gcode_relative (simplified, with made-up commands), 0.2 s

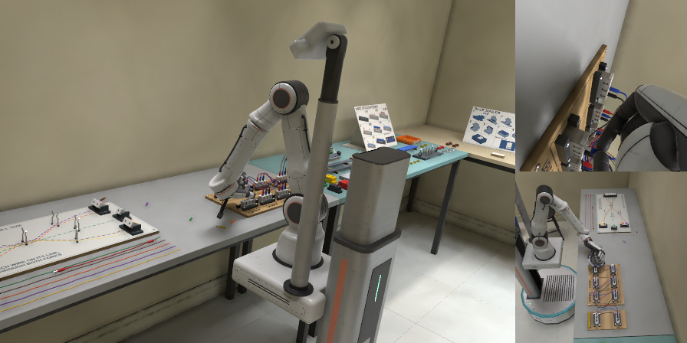R 468 -200 70, -18 -91 -36, 98 -19 0, 0, tips 24 55 155, 26 76 157, 9 64 89, -15 61 79, -31 59 72. Base. Camera -767 1263 785, 61 -73 -31, -74 -66 12

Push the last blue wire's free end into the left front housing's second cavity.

G91 G1 X-0.3 Y1.4 Z-3.6
M100 (thumb) 0.7 3.3 -1.9
M100 (index) 0.9 -3.1 -3.1
